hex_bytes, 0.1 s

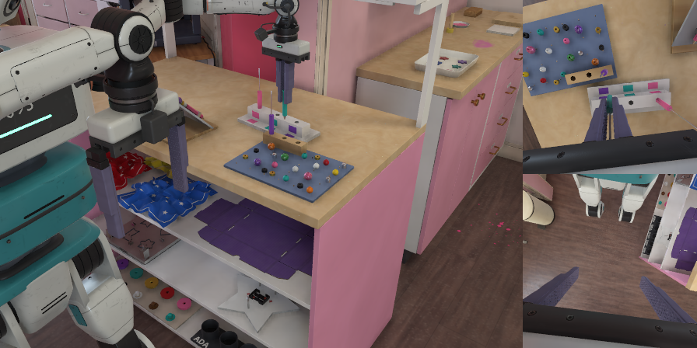R -175 430 613, 0 100 0, 55 0 84, 128. L 59 541 1284, 0 100 -1, -75 1 67, 11. Base. Camera 665, -1 52 85, 100 1 0

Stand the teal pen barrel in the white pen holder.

8008008008008008000007898C78078007ED832F1D800800800
